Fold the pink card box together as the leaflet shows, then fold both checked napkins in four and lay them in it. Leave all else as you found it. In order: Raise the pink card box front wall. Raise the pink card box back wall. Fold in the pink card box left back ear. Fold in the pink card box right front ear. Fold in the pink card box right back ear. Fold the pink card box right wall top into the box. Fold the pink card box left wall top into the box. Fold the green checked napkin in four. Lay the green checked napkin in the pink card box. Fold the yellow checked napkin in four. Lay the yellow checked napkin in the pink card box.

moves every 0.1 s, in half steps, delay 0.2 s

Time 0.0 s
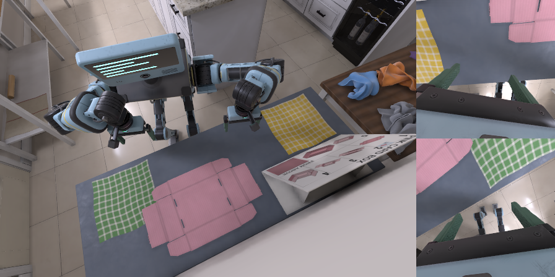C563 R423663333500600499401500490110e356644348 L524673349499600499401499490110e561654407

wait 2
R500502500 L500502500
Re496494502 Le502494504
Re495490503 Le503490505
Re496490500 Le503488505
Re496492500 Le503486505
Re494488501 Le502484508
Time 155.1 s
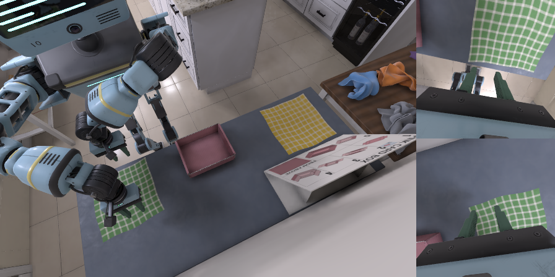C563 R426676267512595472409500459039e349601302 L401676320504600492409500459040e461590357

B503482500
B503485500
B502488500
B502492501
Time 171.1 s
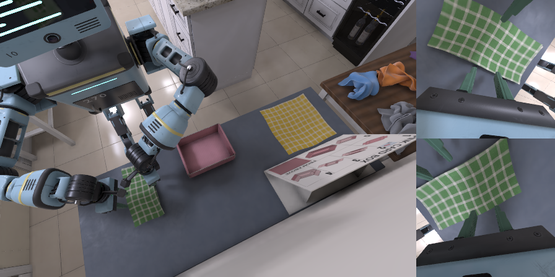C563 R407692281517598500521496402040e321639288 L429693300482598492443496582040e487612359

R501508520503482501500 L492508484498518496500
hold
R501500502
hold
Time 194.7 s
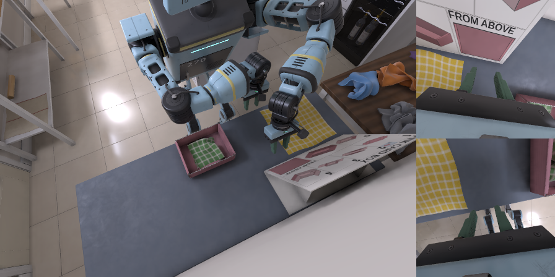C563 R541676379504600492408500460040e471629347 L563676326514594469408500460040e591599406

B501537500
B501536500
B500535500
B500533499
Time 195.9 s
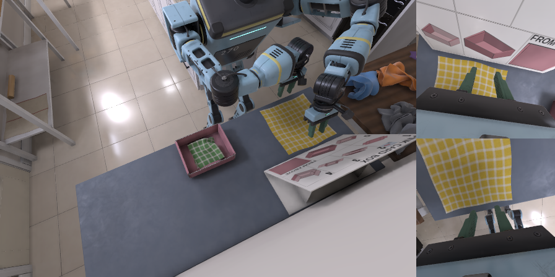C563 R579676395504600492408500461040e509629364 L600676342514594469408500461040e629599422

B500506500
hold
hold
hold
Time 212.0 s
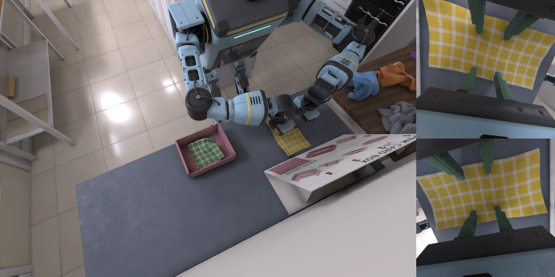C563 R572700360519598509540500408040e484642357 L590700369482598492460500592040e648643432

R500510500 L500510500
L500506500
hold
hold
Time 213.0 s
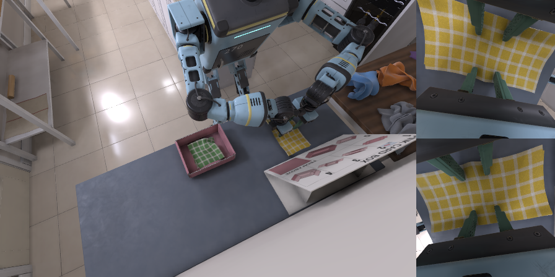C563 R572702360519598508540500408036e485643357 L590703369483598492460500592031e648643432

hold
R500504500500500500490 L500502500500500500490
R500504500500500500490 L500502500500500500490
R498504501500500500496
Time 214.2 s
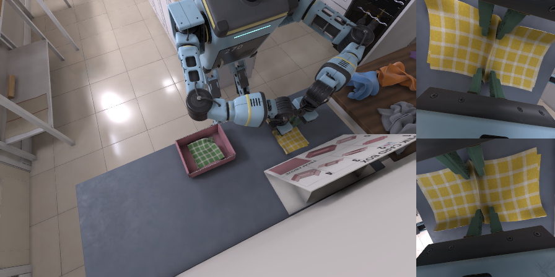C563 R572702359519598509540500408016e485643357 L590703369483598492460500592017e648643433

R500504500500500500490 L500502500500500500490
R500504500500500500490 L500502500500500500490
R500504500500500500493 L500502500500500500494
R500504500501500502503 L500502500500500500504
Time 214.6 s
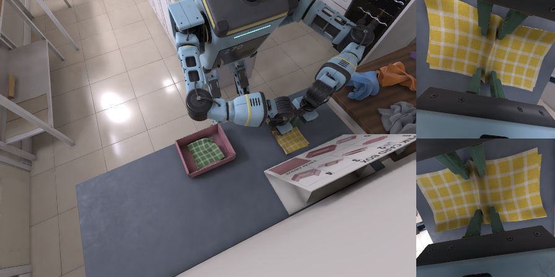C563 R572702360519598508540500408013e485643357 L590703369483598492460500592017e648643433

L502502499500500500496
R500504500500500500495
hold
L500502500500500500504
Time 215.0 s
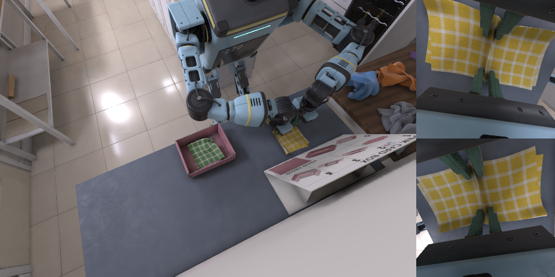C563 R572702360519598509540500408013e485643357 L590703369483598492461501592006e648643433

R497504499500500500495 L500502500500500500495
hold
hold
hold
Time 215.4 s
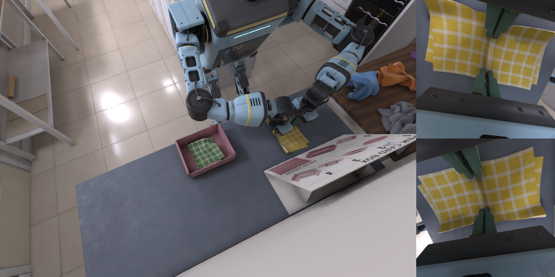C563 R572702360519598508540500408002e485643357 L590703369483598492460501592002e648643433

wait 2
R497498499 L499498498
R494494496 L496494497
R490494494 L488494495
R485498492 L486498494
R487504495 L488504495
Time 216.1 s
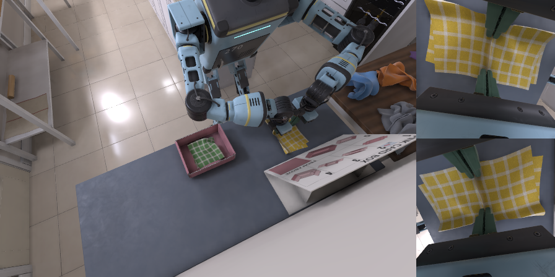C563 R571702359519598508540500408002e484643357 L589702368482598492460501592002e648643432

R495508498500500500514 L495506498500500500514
R499506498501500502508 L500506500500500500508
hold
R500502500500500500500
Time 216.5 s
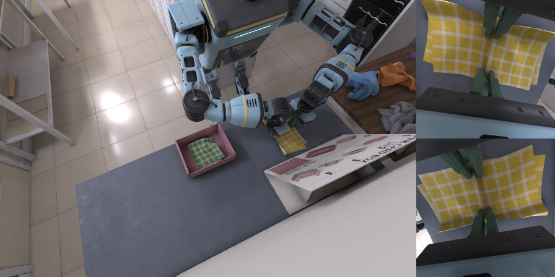C563 R569702358519598508540500408010e482643357 L587703368483598492460500592014e646644431

R500502500500500500508 L500502500500500500508
hold
R500502500
hold
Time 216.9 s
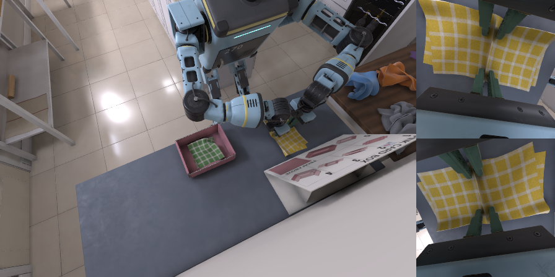C563 R569702358519598509540500408017e482643357 L587703368483598492460501592017e646644431

R500502500500500500508 L500502500502500499508
hold
R500502500500500500509 L499502498500500500508
hold
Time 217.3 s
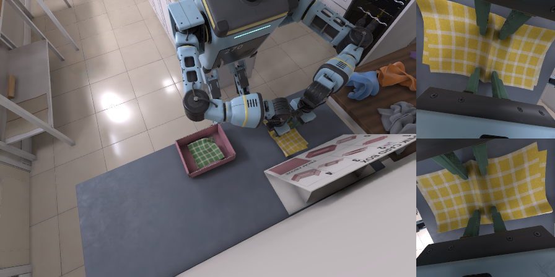C563 R569702359519598509540500408025e482643357 L587703368483598492460500592026e646644431

R499502498500500500507 L500502500500500500507
hold
L500500500
R500494500 L500494500
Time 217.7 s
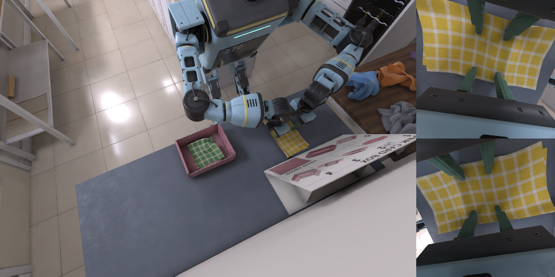C563 R569702359519598509540500408041e482643357 L587703368483598492460500592040e646644430

R500486500500500500509 L500486500500500500509
R502480499 L499480498
R502480499 L499478498
R500486500 L500486500
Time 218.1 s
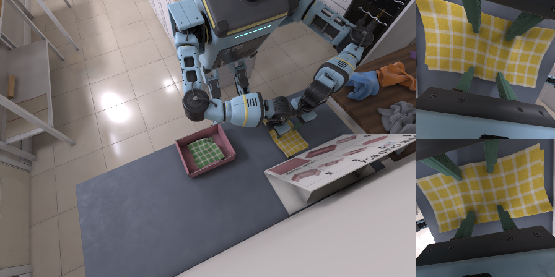C563 R569700358519598509540500408050e482643356 L587701368483598492460500592050e646643430

R500494500
hold
hold
R502508499e502496499 L504506503496500509500
R501516497 L506512504491500518500
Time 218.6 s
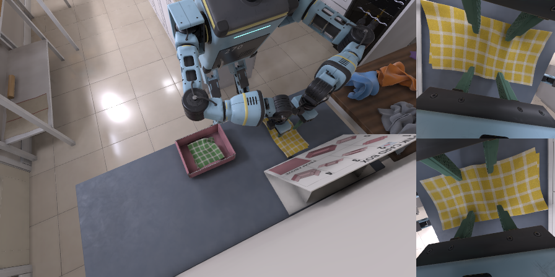C563 R569698358519598509540500408050e482641356 L587699367483598492460500592050e647642430

R496516496 L506516504492500520500
R487514493 L504516503493500517500
R485510492 L500512500496500511500
R486506494 L500508500
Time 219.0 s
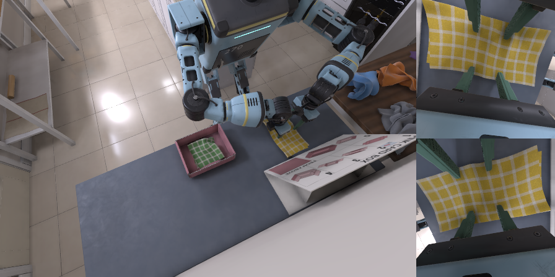C563 R569700358519598509540500408050e482642356 L588701368473596488460500592050e650645435

R491506496 L500506500
R495508498 L500506500
L500506500
L500506500500500500500
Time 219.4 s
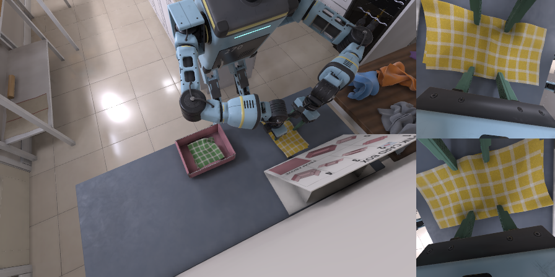C563 R566702356519598509540500408050e479642356 L588702368469594486460500592050e651647438

hold
hold
R500498500 L500500500
R499494498 L501494502
R496494497 L504494503e504490503
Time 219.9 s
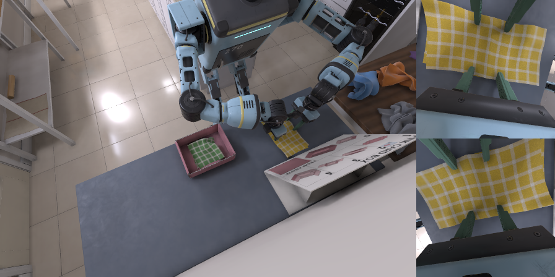C563 R566702356519598508540500408050e479643356 L588703368469594486460500592050e651648438

R493498499 L506498504e504492503
R496506500 L505506502e504498503
R497510499 L503510501
R500506500 L502506499
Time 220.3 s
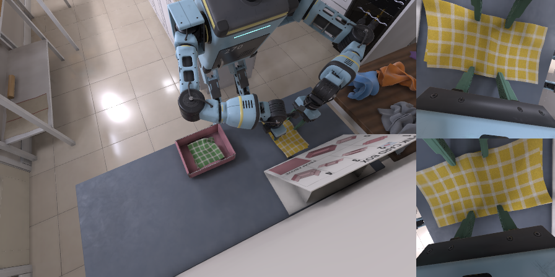C563 R565702356519598509540500408050e478642356 L589702369469594486460500592050e652646438

hold
L500504500
hold
R500504500500500500490 L500504500500500500490
R500504500500500500490 L500504500500500500490
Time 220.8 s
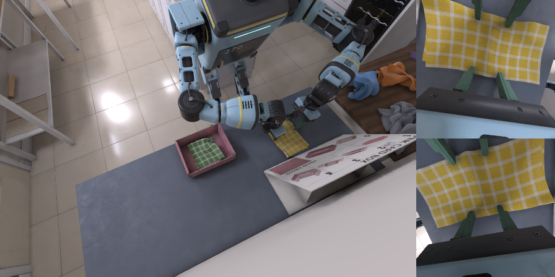C563 R565702356519598508540500408050e478643356 L589703369469594486460500592050e652647438

L500504500500500500497
R500504500501500502503 L500506500500500500504
R500504500501500502496 L500506500502500499492
L500506500502500499490
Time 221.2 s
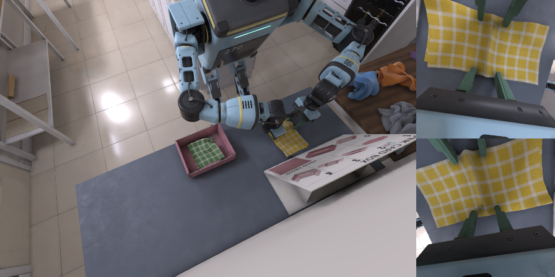C563 R565702356519598508540500408040e478643356 L589703369469594486460500592042e652647438

hold
L501504502500500500504
R500504500502500499492 L501504502500500500496
hold
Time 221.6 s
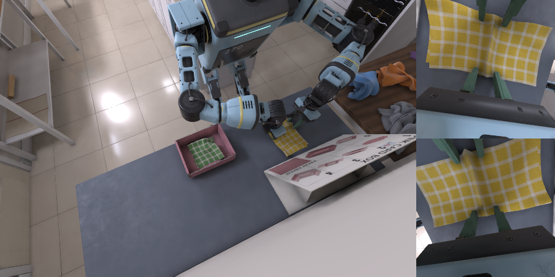C563 R565702356519598508540500408036e478643356 L589703368469594486460500592034e652647438

hold
hold
R498504501500500500494 L500506500500500500492
hold
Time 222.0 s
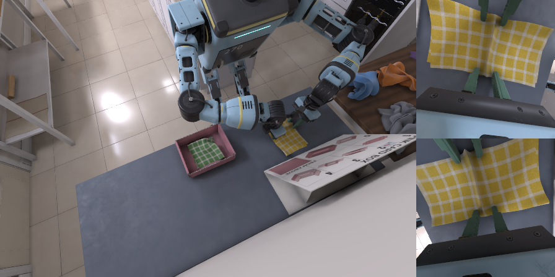C563 R565702356519598508540500408028e478643356 L589703369469594486460500592030e652647438

L500504500502500499503
hold
R500504500
R500504500501500502494 L500504500500500500490
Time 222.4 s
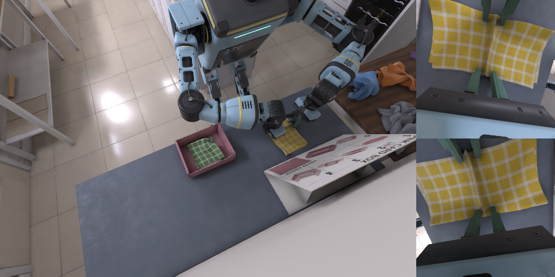C563 R565702356520598508540500408023e478643356 L589703368469594486460500592023e652647438

L500506500500500500490
hold
L501504502500500500504
R500504500500500500493 L501504502500500500496
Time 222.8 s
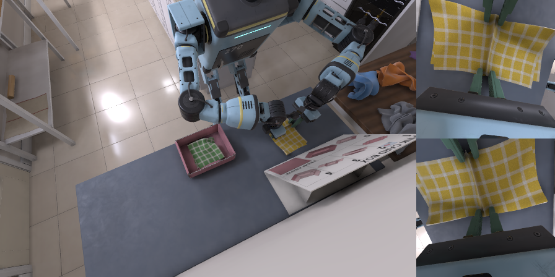C563 R565702356519598508540500408017e478643356 L589703368469594486460501592015e652647438

hold
hold
hold
R500504500500500500494 L500504500502500499496
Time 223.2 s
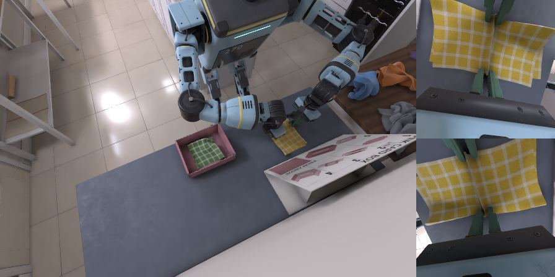C563 R565702356519598508540500408012e478643356 L589703369469594486460501592011e652647438

R500504500500500500494
L499504498500500500503
hold
L500504500
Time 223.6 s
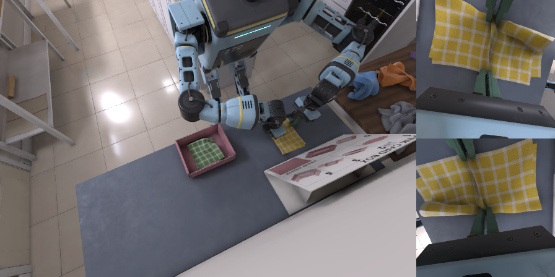C563 R565702356519598508540500408007e478643356 L589703369469594486460500592005e652647438

L500504500500500500495
hold
hold
hold
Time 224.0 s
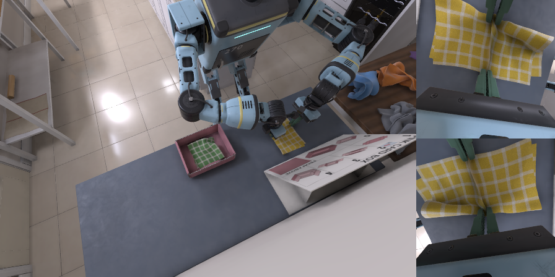C563 R565702356519598508540500408007e478643356 L589703369468594486460500592002e652647438

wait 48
L500498500500500500515
L500492500500500500533
L503488501
L507486501501500497535
L507484501502500495500
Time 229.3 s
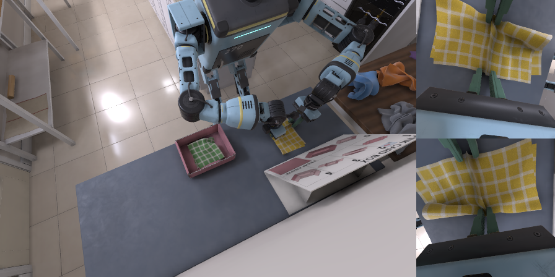C563 R565702356519598508540500408007e478643356 L589702369468594486460500592025e652646438

L503480501504500491523
L503480501505500488500
L504482500505500487500
L503490501
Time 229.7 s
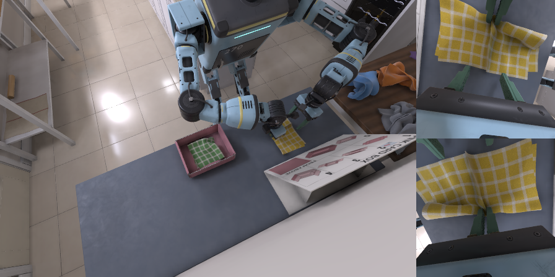C563 R565702356519598508540500408007e478643356 L590699369472595488460500592067e652644437

hold
L500500500502500499500
hold
L500502500
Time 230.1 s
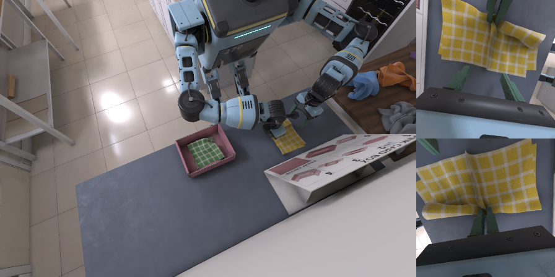C563 R565702356519598508540500408007e478643356 L591696369478597490460501592070e651641435

hold
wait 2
L500502500
hold
hold
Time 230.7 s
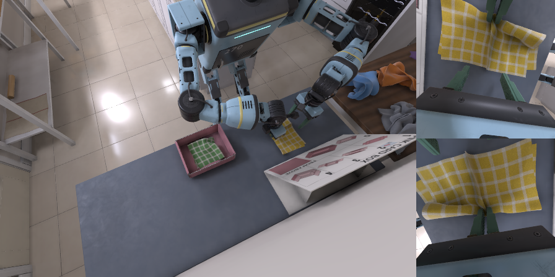C563 R565702356519598508540500408007e478643356 L591696369478597490460500592070e651641435

hold
L485508492501500497470
L472516485504500494460
L476522487503500496460
L490524494499500498468
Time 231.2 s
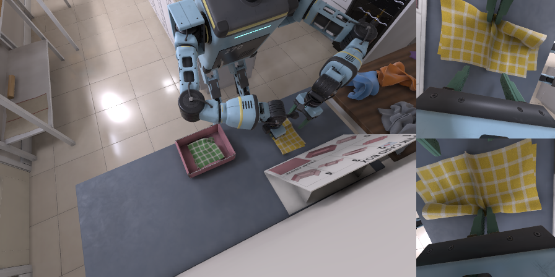C563 R565702356519598508540500408007e478643356 L590697369479597490460500592064e650642434

L499522498
L500516500500500500500
L500510500
hold
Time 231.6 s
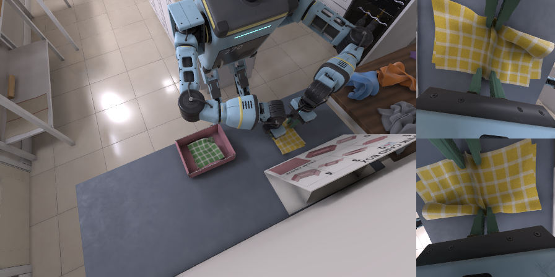C563 R565702356519598508540500408007e478643356 L587702367481598491460501592018e647644431

hold
L500502500500500500491
hold
hold
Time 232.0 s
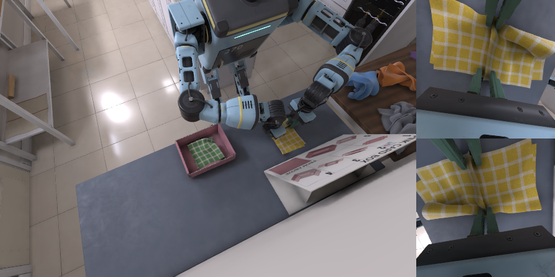C563 R565702356519598508540500408007e478643356 L587703367481598491460500592018e647645431

hold
L500502500500500500495
hold
hold
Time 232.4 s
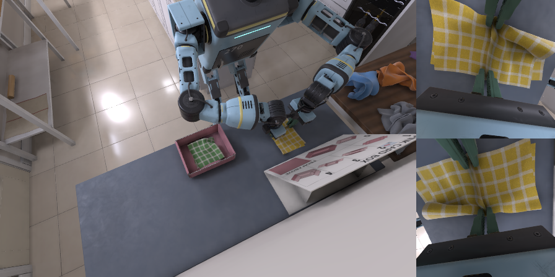C563 R565702356519598508540500408007e478643356 L587703367481598491460500592002e647645431

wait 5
R499496503 L501494497
R499490503 L501488497
R500482500 L499482498
R500478500 L500480500e501482497
R500476500 L500476500
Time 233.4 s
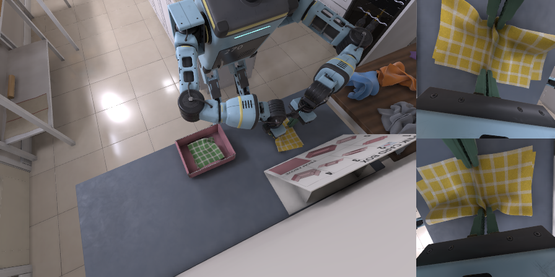C563 R565701356519598508540500408007e478642356 L587702367481598491460500592002e647644431

R500476500 L501476497
R497478499 L502480499
R497478499 L502478499
R498480501 L502480499
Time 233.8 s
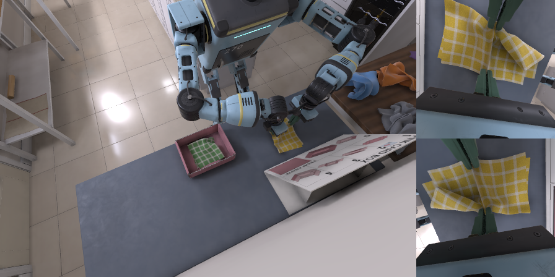C563 R565696356519598508540500408004e477640356 L586697367481598491460501592002e647641430

R500484500 L502484499
L503492501
R499498498
hold
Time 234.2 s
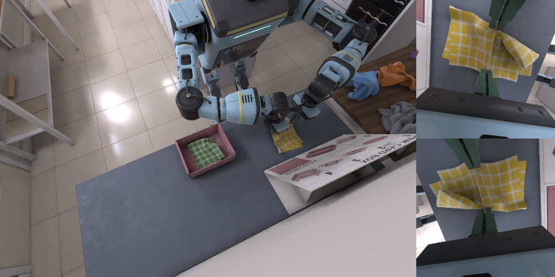C563 R565692357519598508540500408004e477638355 L586693366481598491460500592002e647639430

hold
hold
R497504499502502499500 L494502496
R495510498 L486502494501500502500
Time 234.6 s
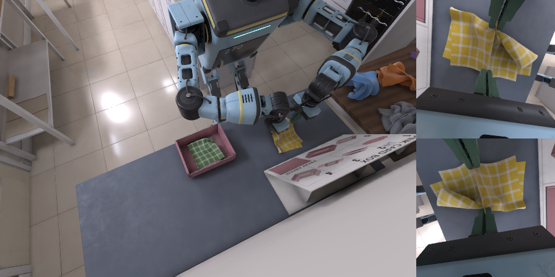C563 R565692356519598508540500408004e477638355 L587692367481598491460500592002e647639430

R493514499501500497500 L479504495499500503500
R494516501 L477506494497500504500
R494516501503500496500 L477510494498500505500
R494518501503500496500 L479512493498500505500
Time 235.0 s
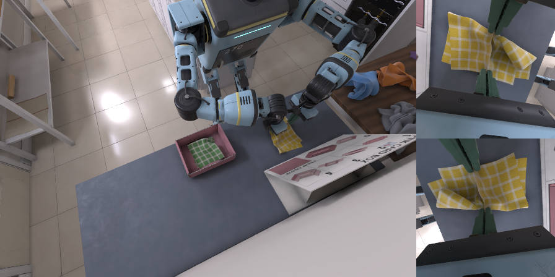C563 R564694356521597509540500408002e476639355 L583693366480598491460500592002e646639429

R493518499502500495500 L479514495497500504500
R494518501502500495500e485506501 L482518495497500504500
R494518501503500496500 L486520498498500505500
R495516498501500497500 L490522498
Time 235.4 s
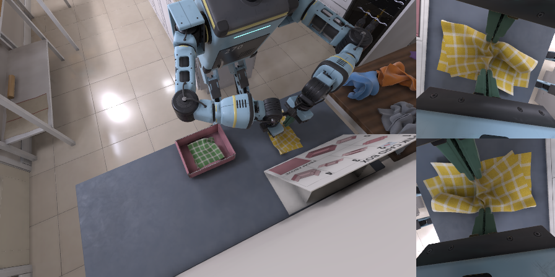C563 R563698356524597510540500408002e473642356 L579696364477597489460500592002e644642427

R495514498501500497500 L495520498497500504500
R496512500501500497495 L496516500499500503514
R498508501501500497500 L497508499499500503510
L500500500500500500520
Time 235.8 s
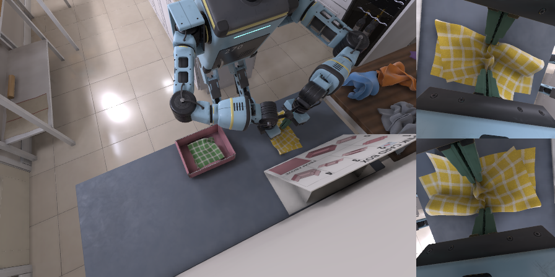C563 R561701356526596512540500408002e470643356 L577700364474596488460500592002e643645428

L505486502
L514476506500500500525
L533472517502500495500e522474513
L545474527504500489512
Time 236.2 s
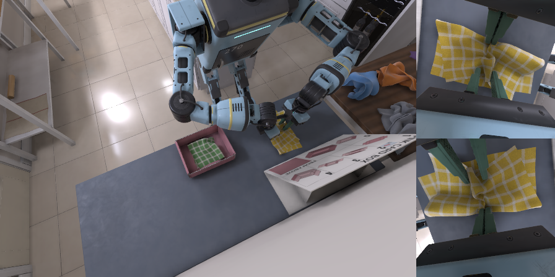C563 R561701356527595512540500408001e470644356 L577699364473596488460500592031e643645428

L537488524506500490500
L521502514505500493500
L509506504502500495500
hold
